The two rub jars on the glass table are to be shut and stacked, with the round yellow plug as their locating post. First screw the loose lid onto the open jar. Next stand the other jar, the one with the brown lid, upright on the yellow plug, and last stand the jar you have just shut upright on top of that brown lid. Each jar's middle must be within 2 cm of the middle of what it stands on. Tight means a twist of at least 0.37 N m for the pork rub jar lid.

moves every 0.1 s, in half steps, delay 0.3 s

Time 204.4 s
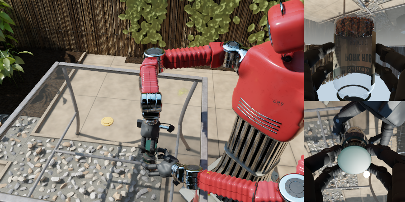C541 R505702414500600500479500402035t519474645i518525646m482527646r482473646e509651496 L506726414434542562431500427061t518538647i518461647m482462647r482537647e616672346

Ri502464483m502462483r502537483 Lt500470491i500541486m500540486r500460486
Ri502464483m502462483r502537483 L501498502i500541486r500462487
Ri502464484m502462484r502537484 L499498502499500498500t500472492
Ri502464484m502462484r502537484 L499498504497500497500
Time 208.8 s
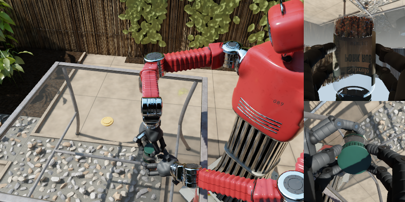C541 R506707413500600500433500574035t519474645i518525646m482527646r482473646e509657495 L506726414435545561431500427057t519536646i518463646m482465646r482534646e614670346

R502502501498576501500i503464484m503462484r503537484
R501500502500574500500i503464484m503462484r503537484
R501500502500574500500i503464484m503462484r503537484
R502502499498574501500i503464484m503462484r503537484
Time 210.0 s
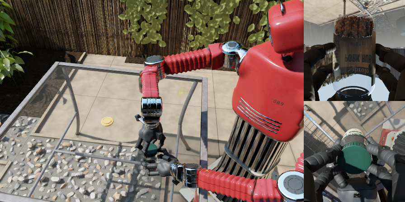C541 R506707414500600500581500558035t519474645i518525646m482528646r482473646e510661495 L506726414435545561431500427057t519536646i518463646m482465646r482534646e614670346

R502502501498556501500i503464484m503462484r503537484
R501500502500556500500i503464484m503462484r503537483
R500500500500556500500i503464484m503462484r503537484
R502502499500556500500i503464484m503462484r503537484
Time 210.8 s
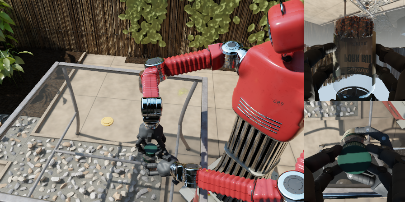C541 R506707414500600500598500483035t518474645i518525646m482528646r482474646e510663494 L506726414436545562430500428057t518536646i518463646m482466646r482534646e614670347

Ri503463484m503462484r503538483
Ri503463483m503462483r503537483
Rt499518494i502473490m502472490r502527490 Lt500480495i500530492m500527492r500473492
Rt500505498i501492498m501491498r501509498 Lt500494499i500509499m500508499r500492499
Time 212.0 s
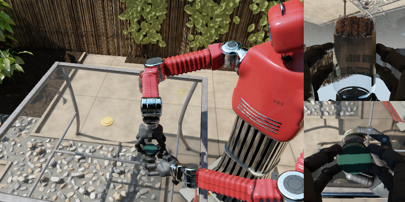C541 R506707414501600500600500492041t519472645i518529646m482531646r482470646e510663494 L506726414436545562431500428063t519540646i518461646m482463646r482537646e614670347

R502408527499486502500t500489500i500512500m500511500r500489500e493432525 L528472475t500510500i500489500m500489500r500511500
R503428558495474504500t500490500i500511500m500511500r500490500 L543458462t500510500i500489500m500490500r500511500
R504458589493460506500t500490500i500511500m500511500r500489500 L553452453t500509500i500491500m500491500r500509500
R502478604492452509500t500489500i500512500m500511500r500488500 L555448448t500505500i500495500
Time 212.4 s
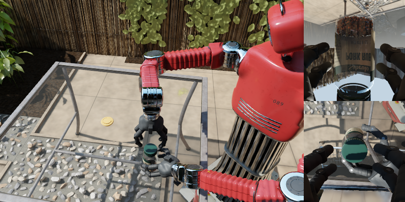C541 R506692416499600499600501497070t518457646i518542646m482543646r482457646e509650497 L509723411435545562431500428087t519552646i518448646m482449646r482551646e617667343

R503492608495448510500t500490500i500511500m500511500r500489500 L557450445r500503500
R501500608495448512500m500507500 L558452443
R501500608495450512500 L556452444
R504498610497450511500 L553454447
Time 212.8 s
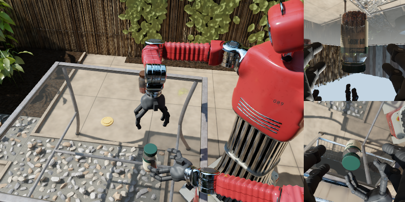C541 R506686435495600493596507526094t518445646i518555646m482555647r482445647e509649515 L519714401435545562431500428103t519560646i518440646m482441647r482559646e626661335

R502498610498448513500 L548458452
R502500610496448516500 L535468464
R501498608496450516500 L521480481
R502500610499450517500 L510490493
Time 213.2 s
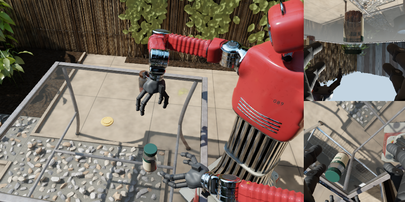C541 R506687461488598485574519564103t518440646i518560646m482560647r482440647e520649549 L532704388435545562431500428104t519560646i518440646m482440646r482560646e645653326

R501500608501450516500 L503496497
R502498610501450518500
R502498610502450520500e631476582
R504500610502450520500e633484567
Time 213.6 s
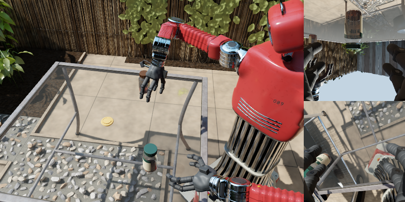C541 R506687485482596478542528586103t518440646i518560646m482560647r482440647e542644575 L535701385436545562431500428104t519560646i518440646m482440646r482560646e648652325

R501500608502452520500e628494551
R501500608502452522500
R501500608503452524500
R501500608505452524500
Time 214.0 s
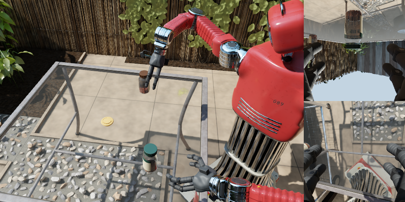C541 R506687506478593472508531595103t518440646i518560646m482560647r482440647e564640587 L535701385436545562431500428104t519560646i518440646m482440646r482560646e648653325

R501500608506452525500e588532509
R501500608506454527500e576542504
R502500610506454527500e567542501
R502500610509454529500e547540496
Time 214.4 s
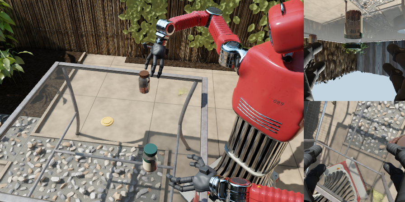C541 R506688532472589464464525590103t518440646i518560646m482560647r482440647e594644594 L535701385436545562431500428104t519560646i518440646m482440646r482560646e648653325

R498506605509456529500e536544495
R494524585508460527500e517542495
R490538566506468521500e507538496
R491536532506482513500e501524498
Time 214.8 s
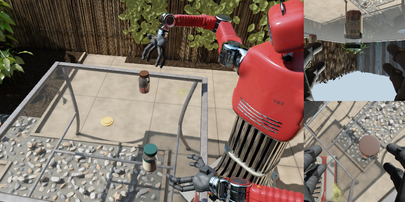C541 R506688556466584457432510573103t518440646i518560646m482560647r482440647e605654593 L535701385436545562431500428104t519560646i518440646m482440646r482560646e648652325

R493528504e498512499
R496514495
hold
R500496500500500500500
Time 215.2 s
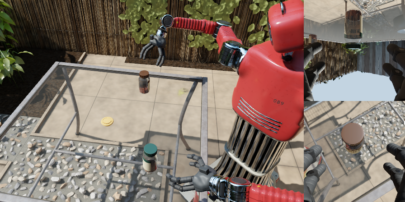C541 R504696564464582454421500561103t518440646i518560646m482560647r482440647e606660593 L535701385436545562431500428104t519560646i518440646m482440646r482560646e648652325

hold
R500502500t500505500i500497500m500498500r500502500
R500514494t500508500i500494500m500494500r500506500
R498526486t500511500i500491500m500491500r500509500
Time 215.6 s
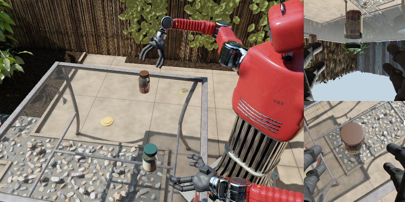C541 R503697564465582454421500561103t518440646i518560646m482560647r482440647e606660593 L535701385436545562431500428104t519560646i518440646m482440646r482560646e648652325

R489542478t500509500i500489500m500489500r500511500
R481552472i500494500m500495500r500505500
R478556467i500495500m500495500r500505500e479518498
R478554467t500497500i500493500m500493500r500507500e472518498
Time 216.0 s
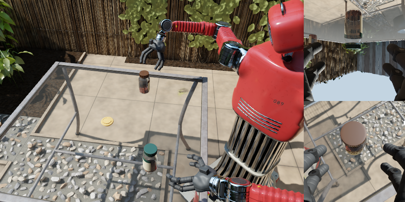C541 R502703561465582455421500561084t518451646i518551646m482551646r482449646e605661593 L535701385436545562431500428104t519560646i518440646m482440646r482560646e648652325

R479552471t500508500i500478498m500477498r500523498e477514499
R479546473t500499500i500500501m500499500r500501500e472512498
R486534481t500499500i500504500m500504500r500496500
R493518490t500498500i500511501m500511501r500489501
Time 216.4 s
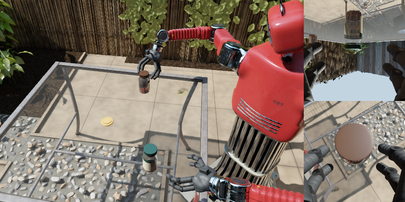C541 R497716554465582455421500561070t518453646i518540646m482540646r482460646e599664592 L535701385436545562431500428104t519560646i518440646m482440646r482560646e648652324

R496508495i500505500
Rt500501500
hold
hold
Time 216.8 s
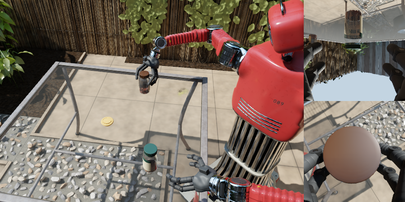C541 R495721551465582455421500561075t518454646i518545647m482544647r482456647e596665592 L535701385436545562431500428104t519560646i518440646m482440646r482560646e648652325

Rt500502500i500498500m500498500r500502500
Rt500505500i500495500m500496500r500504500
Rt500505500m500496500r500504500
Rt500505500i500495500m500495500r500505500
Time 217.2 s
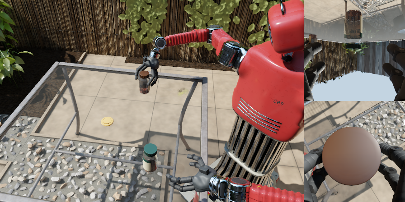C541 R495721551465582455421500561075t518454646i518546647m482546647r482454647e596665592 L535701385436545562431500428104t519560646i518440646m482440646r482560646e648652325

Rt500505500i500495500m500495500r500505500
Rt500505500i500495500m500495500r500505500
Rt500505500i500495500m500495500r500505500
Rt500505500i500495500m500495500r500505500
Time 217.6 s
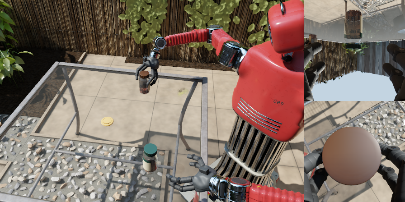C541 R495721551465582455421500561064t518460646i518541647m482541647r482459647e596665592 L535701385436545562431500428104t519560646i518440646m482440646r482560646e648652325

Rt500501500i500495500m500495500r500501500
Rt500499500i500500499m500499500
Rt500512498i500484497m500484497r500517497
Rt500523494i500469491m500470491r500533491
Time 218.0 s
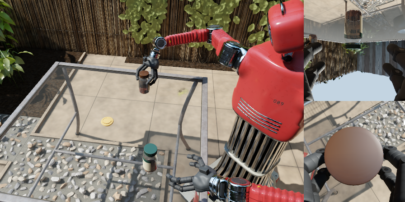C541 R495721551465582455421500561056t518465647i518536647m482536647r482463647e596665592 L535701385436545562431500428104t519560646i518440646m482440646r482560646e648652325

Rt500530490i500459485m500460484r500542484
hold
Rt500527491
Rr500539485
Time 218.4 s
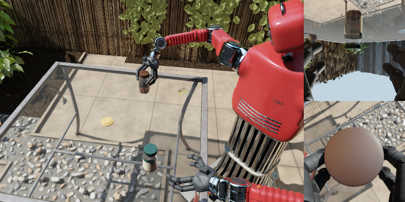C541 R495721551465582455421500561051t519467646i518534646m482534646r482465646e596665592 L535701385436545562431500428104t519560646i518440646m482440646r482560646e648652325

hold
R500492500
R496474495500502500500
R489454484500504500500
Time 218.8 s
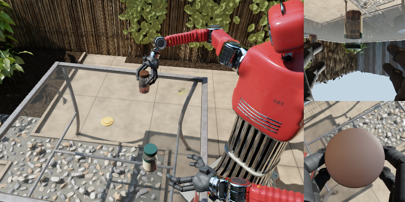C541 R495721551465582455421500561050t519468646i518534646m482534646r482466646e596665592 L535701385436545562431500428104t519560646i518440646m482440646r482560646e648652325

R476440463500508500500e473486502
R463436444500514500500
R450456431500518500500
R445476422500520500500e425476493
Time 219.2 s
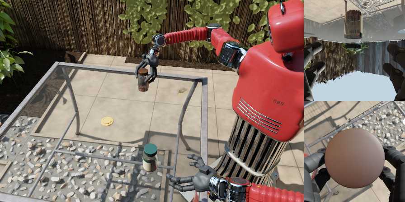C541 R493715548464582456423500563050t519468646i518534646m482534646r482466646e595663593 L535701385436545562431500428104t519560646i518440646m482440646r482560646e648652325

R442488417500522500500e414480486
R442494417500522500500e412482478
R443494415500522500500e407482474 Le500498500
R444494417500522500500e406482465
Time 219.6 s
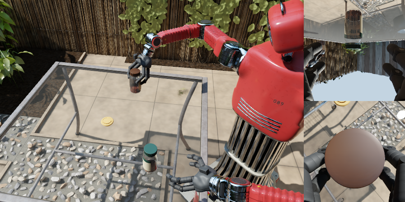C541 R480707530458583463434500575050t519468646i518534646m482534646r482466646e577657591 L535702385436545562431500428104t519560646i518440646m482440646r482560646e648653324

R442494419500522500500e404480458
R442496417500522500500 L502498501
R442496417500522500500
R442496417500522500500
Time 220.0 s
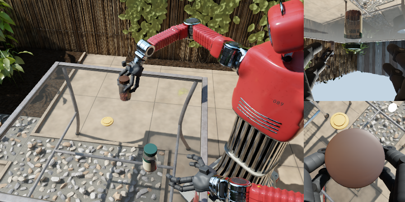C541 R468707514453583469445500583050t519468646i518534646m482534646r482466646e561654586 L535701385436545562431500428104t519560646i518440646m482440646r482560646e648652325

R445504422500520500500
R449514426500518500500
R463528446500514500500
R475536464500510500500
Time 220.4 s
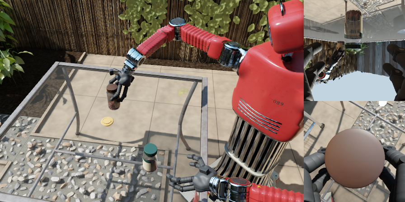C541 R453708494449583478461500592050t519468646i518534646m482534646r482466646e535648569 L535701385436545562431500428104t519560646i518440646m482440646r482560646e648652324

R487532485500506500500e477496471
R496518495
R500504500
R502500501
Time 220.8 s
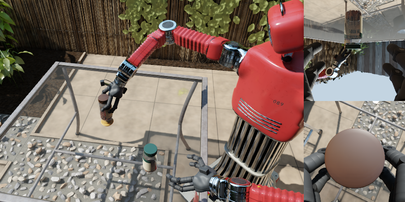C541 R447716485449584483469500595050t519468646i518534646m482534646r482466646e526647559 L535702385436545562431500428104t519560646i518440646m482440646r482560646e648652324

hold
hold
hold
R501500502i501460485m501461485r501539486
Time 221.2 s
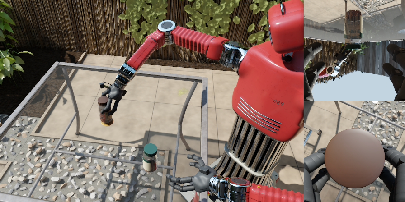C541 R447717484448584483469500595050t519468646i518534646m482534646r482466646e526647558 L535701385436545562431500428104t519560646i518440646m482440646r482560646e648652325

R501506502i501460485m501461485r501539486
R502508501t499526491i501460485m501461485r501539485
R502508499i501460485m501461485r501539485
R502506499i501460485m501461485r501539486
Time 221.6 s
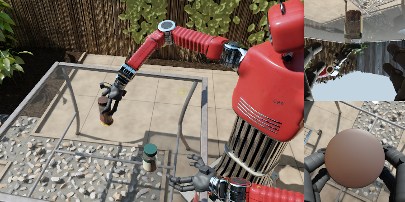C541 R446718485448584483469500595050t519468646i518534646m482534646r482466646e526647558 L535701385436545562431500428104t519560646i518440646m482440646r482560646e648652325

R502506501i501460485m501460485r501539486
R502506501i501460485m501460485r501539486
R502496501i501461485m501461484r502539485
Ri502461485m502461484r502539485
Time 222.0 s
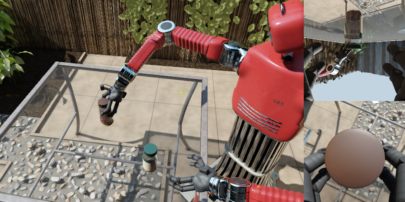C541 R446720484448584483469500595050t519468646i518534646m482534646r482466646e525648558 L535701385436545562431500428104t519560646i518440646m482440646r482560646e648652325

Ri502461485m502461484r502539485
Ri502461485m502461485r502539485
Ri502461485m502461485r502539485
Ri502461485m502461485r502539485
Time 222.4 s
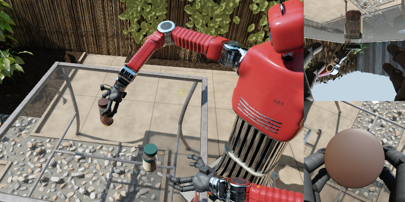C541 R447720484448584483469500595050t519468646i518534646m482533646r482466646e525648558 L535702385436545562431500428104t519560646i518440646m482440646r482560646e648652325

Rt499520495i501469491m501469491r501530491
R500496500500502500500t500507498i500489498m500489498r500511498
Rt500499500i500500501m500500501r500500501
Ri500501500m500501500r500499500
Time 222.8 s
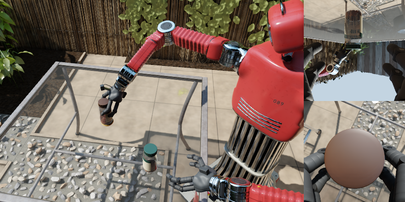C541 R447720484448584483469500595050t519468646i518534646m482534646r482466646e525648558 L535701385436545562431500428104t519560646i518440646m482440646r482560646e648652325

hold
Rt500500499m500500499
Rt500498500i500502500m500502500r500498500
Rt500493500i500506500m500506500r500494500
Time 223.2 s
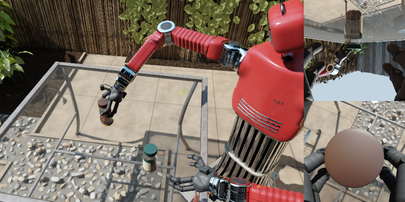C541 R447720484448584483469500595055t519465646i518536647m482536647r482463647e525648557 L535701385436545562431500428104t519560646i518440646m482440646r482560646e648652325

R503494503t499488501i500511500m500511500r500489500
R514478506t499488501i500511500m500511500r500489500
R526456509t500489500i500511500m500511500r500489500
R539432513t500490500i500510500m500510500r500490500
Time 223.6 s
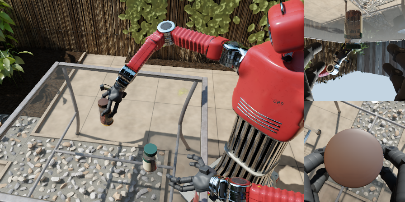C541 R447719485448584483469500595067t519458646i518542647m482541647r482458647e525648558 L535701385436545562431500428104t519560646i518440646m482440646r482560646e648652325

R550414514500498500500t500490500i500511500m500511500r500489500
R561410507500494500500t500492500m500509500
R565420493500490500500i500505500
R571442466500478500500
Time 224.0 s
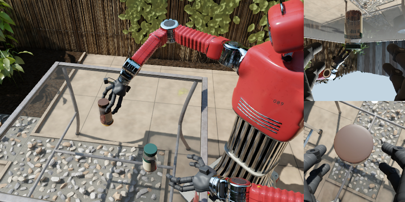C541 R455706487448584483469500595095t519444647i518555647m482555647r482444647e531647565 L535701385436545562431500428104t519560646i518440646m482440646r482560646e648652325

R574468440500466500500
R572488426500462500500
R570500419500460500500
R567502417498458501500
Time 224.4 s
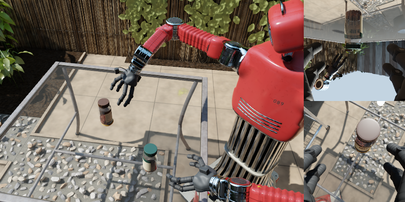C541 R470694480451583475454500589104t519440647i518560647m482560647r482440647e535646569 L535701385436545562431500428104t519560646i518440646m482440646r482560646e648652325

R569504417498458501500
R569502417498458501500e472488469
R568502419498460501500e468484464
R566502420498460501500
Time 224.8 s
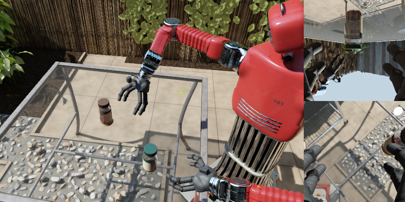C541 R485695461460583461429500571104t519440647i518560647m482560647r482440647e530646564 L535701385436545562431500428104t519560646i518440646m482440646r482560646e648652325

R566502420498460501500
R564502420498460501500
R560502428498464501500
R541500450498474499500e479490458
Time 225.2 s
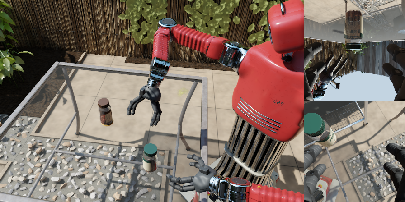C541 R500696443473582450411500546104t519440647i518560647m482560647r482440647e523643554 L535702385436545562431500428104t519560646i518440646m482440646r482560646e648652325

R526498469499484498500
R514496485500492500500
hold
hold
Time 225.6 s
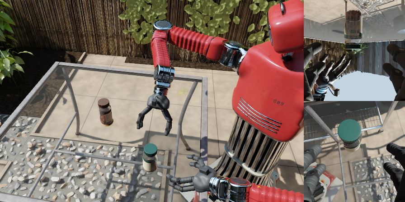C541 R509696430485582445404500527104t519440647i518560647m482560647r482440647e518641545 L535701385436545562431500428104t519560646i518440646m482440646r482560646e648652325

hold
R500510492t500505500i500497500m500497500r500503500
R497526482t500509500i500494500m500494500r500506500
R492542473t500511500i500491500m500491500r500509500
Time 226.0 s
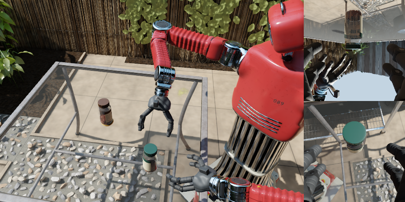C541 R510696430485582445403500526104t519440647i518560647m482560647r482440647e518641544 L535701385436545562431500428104t519560646i518440646m482440646r482560646e648652325

R490550467t500509500i500489500m500489500r500511500
R492556465i500496500m500495500r500504500
R491558463t500503500i500496500m500495500r500504500
R491554463t500496500i500495500m500495500r500505500e484516455
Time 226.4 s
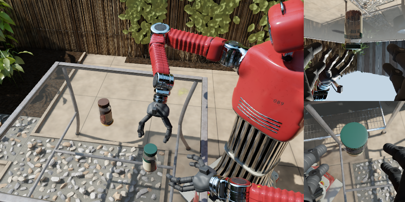C541 R508705424485582445403500526084t519451647i518551647m482551647r482449647e515643538 L535701385436545562431500428104t519560646i518440646m482440646r482560646e648652325

R492548467t500506500i500480498m500480498r500520498e487514458
R495534476t500498500i500499500m500499500r500501500
R498520486t500502500i500504500r500496500
R498508494t500499500i500509501
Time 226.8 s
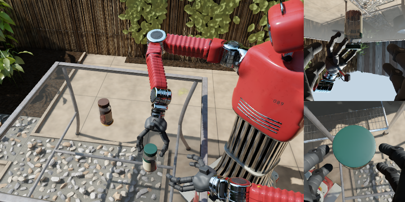C541 R507717417485582445403500526078t519452647i518546647m482545647r482454647e512647530 L535702385436545562431500428104t519560646i518440646m482440646r482560646e648652325

R500500500i500504500
Ri500501500r500499500
hold
Rt500502500i500499500m500498500r500502500
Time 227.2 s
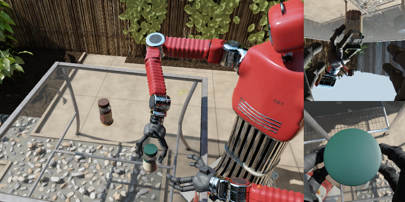C541 R506721414485582445403500526076t519454647i518546647m482545647r482455647e511649525 L535701385436545562431500428104t519560646i518440646m482440646r482560646e648652325

Rt500505500i500495500m500495500r500505500
hold
Rt500505500i500495500m500495500r500505500
Rt500505500i500495500m500495500r500505500
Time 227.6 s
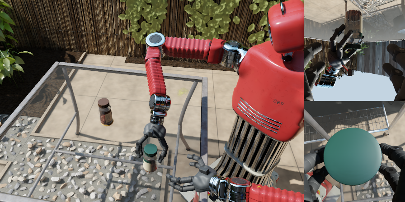C541 R506721414485582445403500526073t519456647i518545647m482544647r482456647e511649526 L535701385436545562431500428104t519560646i518440646m482440646r482560646e648652325

Rt500505500i500495500m500495500r500505500
Rt500505500i500495500m500495500r500505500
Rt500505500i500495500m500495500r500501500
Rt500505500i500495500m500495500r500499500
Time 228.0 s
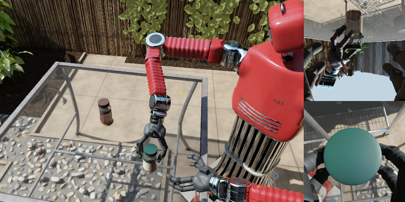C541 R506721414485582445403500526060t519462647i518539647m482538647r482461647e511649526 L535701385436545562431500428104t519560646i518440646m482440646r482560646e648652325

Rt500505499i500493499m500493499r500508499
Rt500516496i500477494m500478494r500524495
Rt500526492i500464487m500464487r500537488
Rt500528491i500460485m500460485r500540486
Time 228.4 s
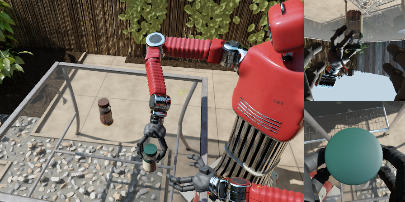C541 R506721414485582445403500526055t519465647i518536647m482535647r482462647e511649526 L535701385436545562431500428104t519560646i518440646m482440646r482560646e648652325

hold
hold
R499476502t499527491i500462486
R494452508498504501500
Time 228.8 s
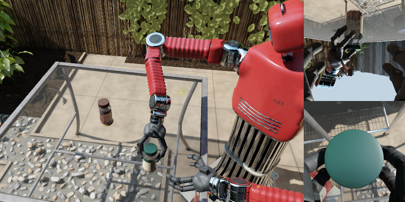C541 R506721414485582445403500526050t519468646i518533646m482533646r482466646e511649526 L535701385436545562431500428104t519560646i518440646m482440646r482560646e648652325

R485430521498508501500
R477420534500512500500
R464424546502518499500
R454436556502524499500e517476551
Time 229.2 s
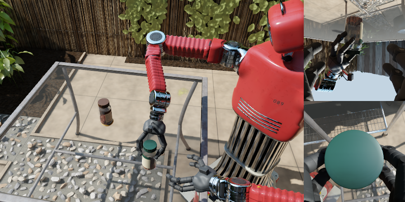C541 R504712416483582445404500529050t519468646i518533646m482533646r482466646e511646529 L535701385436545562431500428104t519560646i518440646m482440646r482560646e648652325

R450448563500526500500e521480548
R449452565500526500500
R447452566502526499500
R447456566502528499500
